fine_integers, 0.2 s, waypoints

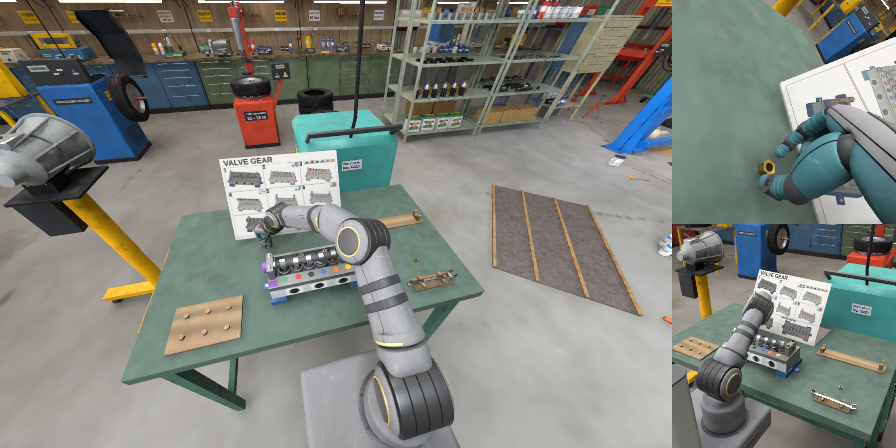R 609 256 22, 0 0 -100, 77 64 0, 12, tips 13 22 104, 13 57 105, 5 36 62. Base. Camera 20 139 652, 69 -18 -70, -24 -97 0
60894,25613,2239,-13368,-28423,67,1249,1267,2165,10424,1306,5707,10536,517,3639,6200,0,0,0

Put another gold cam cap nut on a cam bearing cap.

60884,25555,1428,-13379,-28436,48,230,1273,2746,10425,1310,4863,10544,481,3651,6149,4,-17,0
